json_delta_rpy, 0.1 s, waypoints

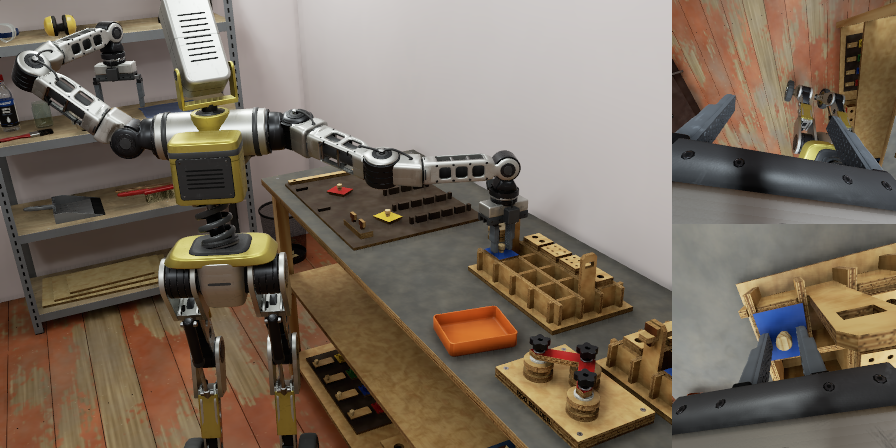R -183 -721 935, -1 1 -100, 38 -93 -1, 30. L 319 316 1221, 0 0 -100, 0 -100 0, 110. Base. Camera -1749 -358 1713, 91 2 -41, 0 -100 -6

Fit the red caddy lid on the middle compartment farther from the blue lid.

{"right": {"position": {"x": 0.0, "y": 0.0, "z": 21.0}, "rotation": {"roll": 0.1, "pitch": 0.0, "yaw": 0.1}}}
